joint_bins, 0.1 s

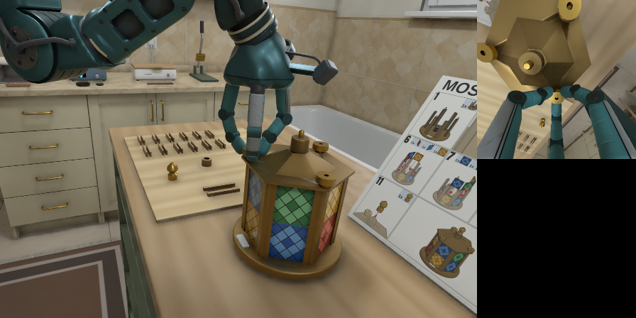R joints 61 17 105 25 -90 146, 328 -354 158, 1 0 -100, -94 33 -1, 17, tips 0 -15 152, 14 8 151, -16 9 152. Torso joints 812. Base. Camera -6 -637 324, 68 63 -39, 70 -71 7

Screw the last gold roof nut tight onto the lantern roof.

126 127 129 121 131 139 24 128 128 128 128 128 128 128 128 128 128 128 128 128
